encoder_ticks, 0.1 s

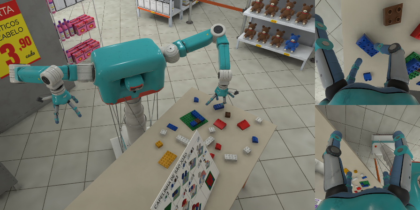R joints 127 102 -92 117 122 -105 -93, 327 -393 326, 0 0 -100, -70 71 0, 126, tips 0 -73 123, 72 0 123, 0 72 123, -72 0 123. L joints 77 108 -95 119 -85 63 22, 332 500 54, 0 1 -100, 100 -5 0, 42, tips 0 28 123, 96 0 108, 0 -28 123, -94 0 110. Torso joints 345. Base. Camera 1241 -261 1137, -67 24 -70, 37 93 -3
3489,3213,1005,3375,3437,852,991,126,0,-73,123,72,0,123,0,72,123,-72,0,123,2919,3274,971,3400,1082,2765,2300,42,0,28,123,96,0,108,0,-28,123,-94,0,110,345,0,0,2048

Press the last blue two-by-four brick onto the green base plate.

3489,3213,1005,3375,3437,852,991,126,0,-73,123,72,0,123,0,72,123,-72,0,123,2918,3274,971,3401,1078,2763,2304,43,0,28,123,96,0,109,0,-28,123,-96,0,108,345,0,0,2048
